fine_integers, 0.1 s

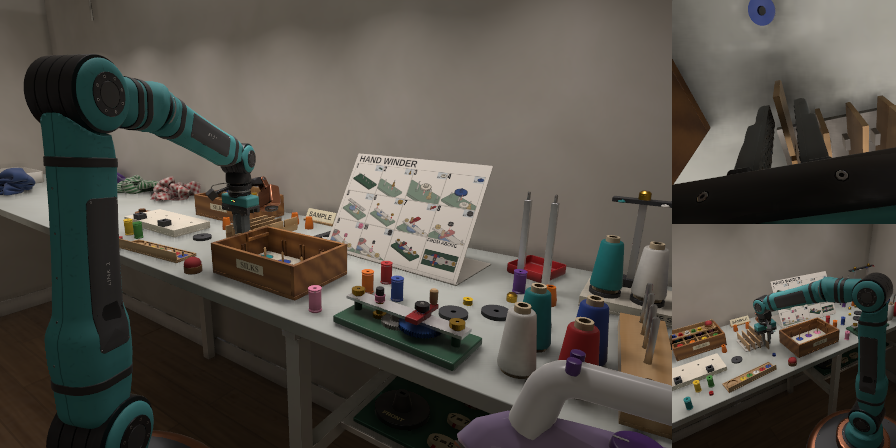R 489 401 842, 0 0 -100, -34 94 0, 20. Base. Camera 62 -814 1220, 51 82 -26, 85 -53 -1
48902,40128,84224,-5484,30932,16,2022,0,0,0

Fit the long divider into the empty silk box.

48942,40069,84272,-5472,30877,47,0,0,-16,-1
